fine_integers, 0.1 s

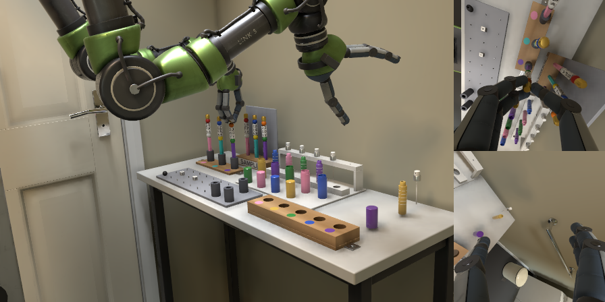R 578 -348 300, 78 -24 -58, 47 -39 79, 126, tips 0 -75 146, 12 74 147, -12 74 147. L 655 223 170, 0 0 -100, 98 21 0, 0, tips 0 10 145, 12 -11 146, -12 -5 145. Base. Camera -174 -952 416, 55 80 -24, 81 -58 -7
57848,-34843,29961,20130,11491,8278,12610,0,-7485,14559,1152,7368,14672,-1151,7368,14672,65535,22331,17045,19679,24460,51,43,0,965,14473,1151,-1075,14601,-1151,-501,14510,0,0,0

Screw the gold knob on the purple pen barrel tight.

57818,-34850,29976,20128,11492,8276,12610,0,-7483,14560,1152,7360,14675,-1151,7360,14675,65523,22322,17090,19183,24852,42,0,0,533,14317,1151,-521,14422,-1151,-308,14446,0,14,3
